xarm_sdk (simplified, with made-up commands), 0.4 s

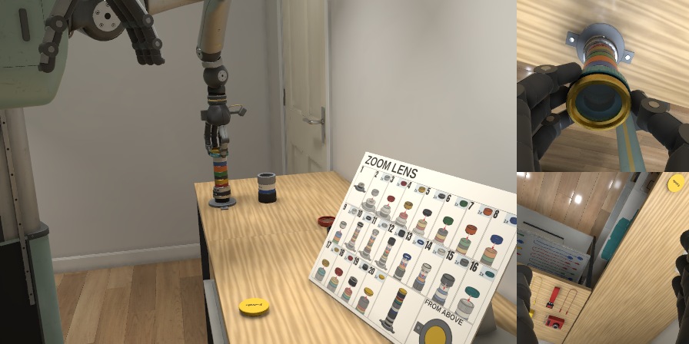R 515 45 1348, 0 0 -100, 0 100 0, 126, tips 0 -75 145, 23 74 147, 0 74 147, -23 74 147. L -126 680 1026, 0 -1 -100, 96 -29 0, 49, tips 0 31 144, 23 -27 146, 0 -36 146, -23 -29 146. Base. Camera 1231 -270 1363, -75 61 -24, 64 77 -5
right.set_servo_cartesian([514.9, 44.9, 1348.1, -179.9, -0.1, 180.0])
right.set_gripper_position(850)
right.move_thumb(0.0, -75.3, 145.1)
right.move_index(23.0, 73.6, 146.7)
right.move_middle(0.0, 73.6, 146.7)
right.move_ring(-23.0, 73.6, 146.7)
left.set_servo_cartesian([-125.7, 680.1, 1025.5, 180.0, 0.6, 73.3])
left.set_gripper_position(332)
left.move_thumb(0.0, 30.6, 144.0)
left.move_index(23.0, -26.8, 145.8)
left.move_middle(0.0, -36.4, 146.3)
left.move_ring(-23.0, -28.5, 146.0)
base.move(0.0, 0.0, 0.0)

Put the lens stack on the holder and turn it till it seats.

right.set_servo_cartesian([514.7, 45.3, 1348.0, -179.9, -0.1, 180.0])
left.set_servo_cartesian([-126.0, 680.7, 1027.1, 179.9, 0.7, 73.3])
left.set_gripper_position(231)
left.move_thumb(0.0, 4.1, 135.0)
left.move_index(23.0, -14.7, 142.7)
left.move_middle(0.0, -18.6, 143.2)
left.move_ring(-23.0, -13.7, 142.1)
base.move(0.1, 0.0, 0.0)
